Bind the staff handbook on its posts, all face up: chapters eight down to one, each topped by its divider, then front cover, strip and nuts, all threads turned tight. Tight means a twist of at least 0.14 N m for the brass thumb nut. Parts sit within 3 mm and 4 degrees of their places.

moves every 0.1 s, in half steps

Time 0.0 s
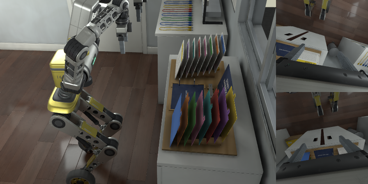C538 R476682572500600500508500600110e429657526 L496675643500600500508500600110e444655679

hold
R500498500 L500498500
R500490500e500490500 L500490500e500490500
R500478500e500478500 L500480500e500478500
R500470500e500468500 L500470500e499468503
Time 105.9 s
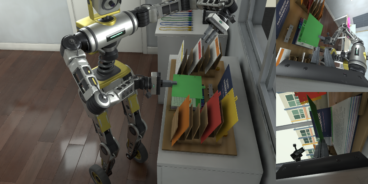C538 R541729554600505496495600493000e449708497 L577685584437559449428432510017e562666663

R498506501 L476498550505506472500
R500500500 L482498539504504479500
R500500500500500500500 L487498525502504486500
L494500511503504492500
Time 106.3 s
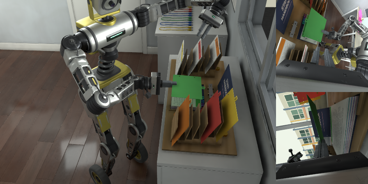C538 R541730554600506496494600493000e449708497 L572685593447571454417446511017e557666671

hold
L500500500500500500500
hold
R501500502 L499500503
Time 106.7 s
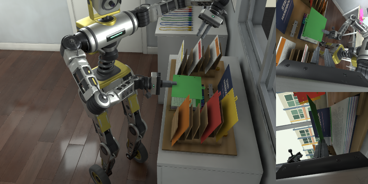C538 R541730555600506496494600493000e449708497 L572685594447571454417446511017e557666672

R502508510 L493508518497500497500
R503516521 L485520541494498492500
R501520522 L481530565490496487500
R501520513 L475536583488496483500
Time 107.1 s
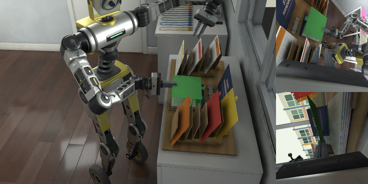C538 R541733558600506496494600493000e450711500 L569690605454572449413453513017e548668681

R500516504 L473538588487496481500e403522571
R500514500 L473540586487496481500e399526562
R500514500 L473540586487496481500e396530551
R500512500 L474536584488496483500e399528538
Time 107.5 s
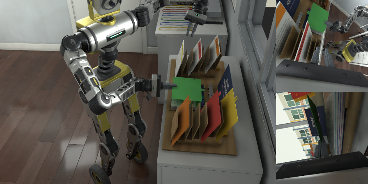C538 R541736558600506496494600493000e450712502 L564697622465573441407466514017e526673695

R500508500 L480530568490496487500e417520526
L485522546493498490500
L493510523
hold
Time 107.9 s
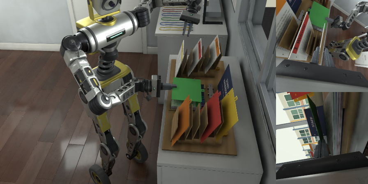C538 R541737558600506496494600493000e450713502 L560702633472572436404474514017e512676699

hold
hold
R500512500 L496522502
R500520500 L490546502
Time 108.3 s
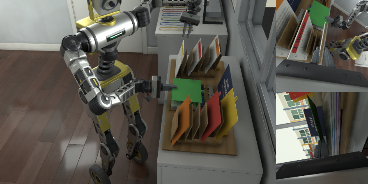C538 R541738558600506496494600493000e449713502 L560704633472572437404474514017e512676699

R498514501 L486558502
R500504500 L484558503e478516501
L486550504
L490538502
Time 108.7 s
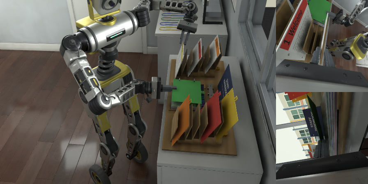C538 R541740558600506496494600493000e449714503 L556717633471572436404474514017e507679699

L494522501
hold
hold
R500500500500500500513 L500498500500500500483
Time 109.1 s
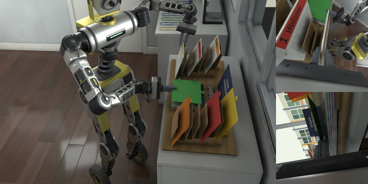C538 R541740558600506496494600493005e449714503 L556719633472572437404474513017e506679699

hold
L500500500
hold
R497500497 L502496499
R486500482 L505476496
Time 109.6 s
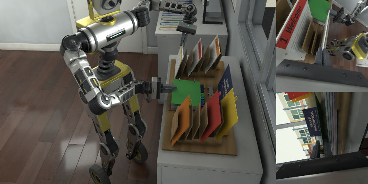C538 R541740558600506496494600493013e449714503 L556719633472572437404474513003e507679699

R474498466e474486470 L507454490
R465498454e465480461 L511432480
R461492452500500500517e458478459 L515416469
R466466463e464472463 L514416452
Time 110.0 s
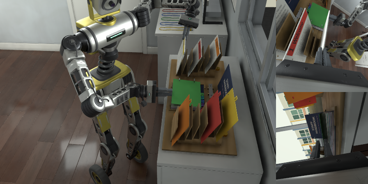C538 R534739549600506496494600493018e441710495 L559705629472572437404474513003e512677699

R474440481500500496500e476470471 L510422439
R493430499500502485500e496488491 L511426430
R512430512499506474500e516508511 L509430426
R521432519499506468500e528516523 L510436428499500503500
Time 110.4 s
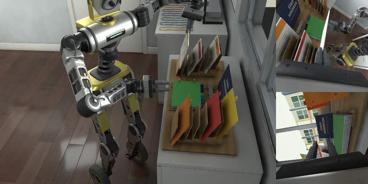C538 R532725548600495494504600493030e440707492 L561688614472572437404474513003e526673695

R525434522499506463500e533518529 L512446429499500507500
R525434522499506463500e536518532 L517468429501500517500
R525438522500506465500e538516531 L520490432504502524500
R521452517500506471500e532510527 L522506436505504531500
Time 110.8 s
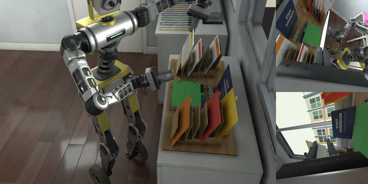C538 R537710553594469490531595491030e448711499 L564681598463570439408463514003e543669685

R512466512499504478500 L523512438506504534500
R504482505 L525514437506502534500
L525516437506502534500
L525514437506504534500
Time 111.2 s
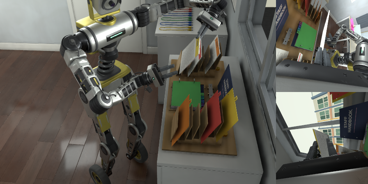C538 R539706554591460488539591491030e450712502 L569683586445561443420442514003e557666671

L525514437506504534500
L525512437506502534500
L525512437506502534500
L525512437506504533500
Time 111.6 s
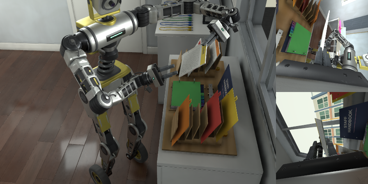C538 R539706554591460488539592491030e450712502 L575686570427545448442419512003e567668652

L523512439506504533500
L519508450505502526500
L513506466504500518500
L506502484500500509500
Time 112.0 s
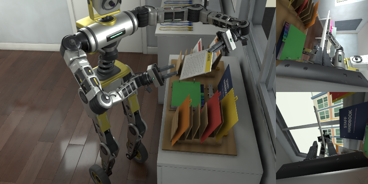C538 R539706554591460488539592491030e450712502 L579688559418531452460409509003e571671635

R501500502
hold
hold
hold
hold
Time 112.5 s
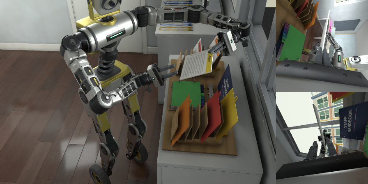C538 R539706554591460488539592490030e451712502 L579689559418530452460409510003e571671634

R514492498
R533486494
R546480495
R550478495
